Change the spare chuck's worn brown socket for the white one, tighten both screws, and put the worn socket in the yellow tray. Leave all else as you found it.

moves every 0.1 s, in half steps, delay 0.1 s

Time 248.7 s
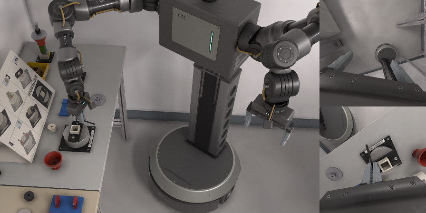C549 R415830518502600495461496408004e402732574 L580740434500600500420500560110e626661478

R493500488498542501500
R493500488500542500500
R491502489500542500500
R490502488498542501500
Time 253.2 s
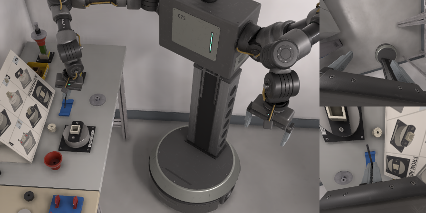C549 R392824548466594501406466492004e396728596 L580740434500600500420500560110e626661478

R477580538498514510500
R493574511
R500552500
R503526497498500501500
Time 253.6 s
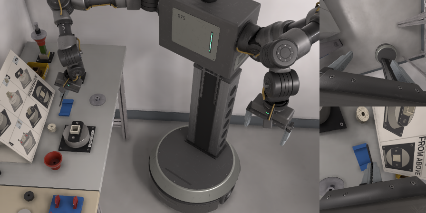C549 R386837558458591503409458505004e396737600 L579740434500600500420500560110e626661478

R503514500
hold
hold
hold
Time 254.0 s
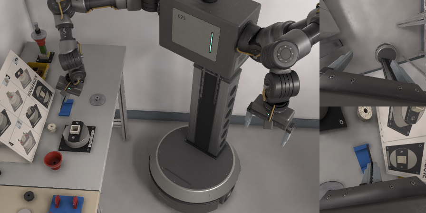C549 R386840558458590503410457506004e396739599 L580740434500600500420500560110e626661478

hold
hold
R500510500500500500506 Le503492495
R503522500
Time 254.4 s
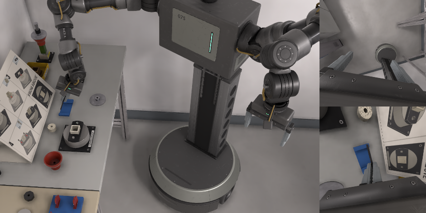C549 R386840558458591503410458506004e396739599 L580740434500600500420500560110e626661478

R507526499499500493500
R514524498500500487500
R519518497498500478500
R521520501497500474500
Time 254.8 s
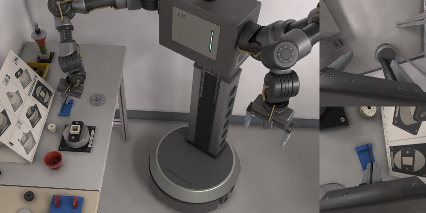C549 R387844557461592503408461506004e396741599 L580740434500600500420500560110e626660478

R518524500496500470506
R514526498497500469500
R507524499500500474506
R504518499499500483500
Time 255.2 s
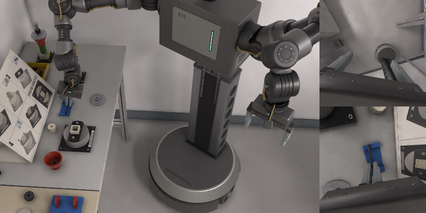C549 R391849557478598501403478506005e396742603 L580740434500600500420500560110e626660478

R503510500498500491500
R503504500499500496500
hold
hold
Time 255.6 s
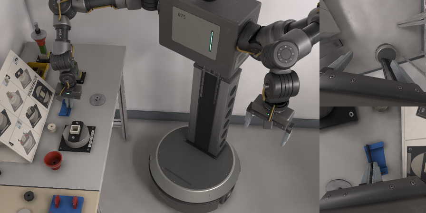C549 R392851557486599501401486506005e396743604 L580740434500600500420500560110e626660478

hold
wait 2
R500502500
hold
hold
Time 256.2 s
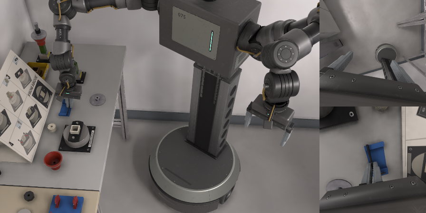C549 R392851557486599501401486506005e396743604 L580740434500600500420500560110e626660478

hold
R498502501500500500514
R498502501500500500509
hold
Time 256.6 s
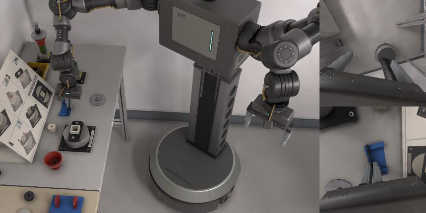C549 R391851557486599501401486506013e396743604 L580740434500600500420500560110e626660478

hold
hold
hold
R502492499
R502478499
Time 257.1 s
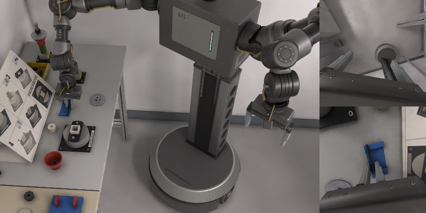C549 R391851557486599501401486506014e396744604 L580740434500600500420500560110e626660478

R504456499502500499540
R516436500502500496540e496462511
R527418498501500492540e495452519
R543412498500500487539e497450518
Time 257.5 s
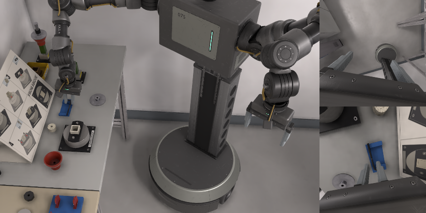C549 R393842557488599501401488506028e395740605 L579740434500600500420500560110e626660478

R550412497498500486500e498454520 Le502502499
R550418497500500484500e500458516
R540434498500500487500
R528454500499500490500
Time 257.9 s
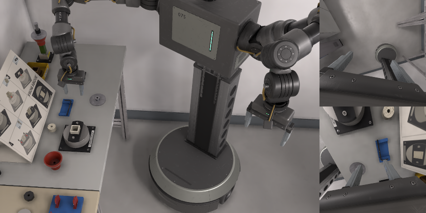C549 R402826557496600500400496506060e395731609 L580740434500600500420500560110e627660477

R518474500501500494500
hold
R503496500
hold
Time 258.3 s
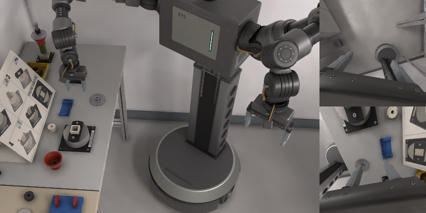C549 R405822556500600500400500506060e395728611 L580740434500600500420500560110e627660477

hold
R500500500
hold
hold
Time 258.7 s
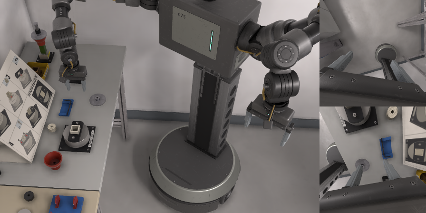C549 R405821556500600500400500506060e395728611 L580740434500600500420500560110e627660477

hold
hold
hold
hold
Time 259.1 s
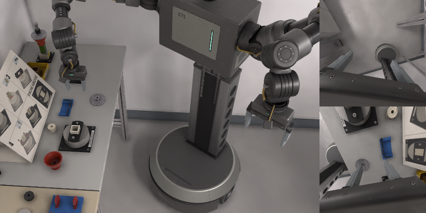C549 R405821556500600500400500506060e395728611 L580740434500600500420500560110e627660477

done
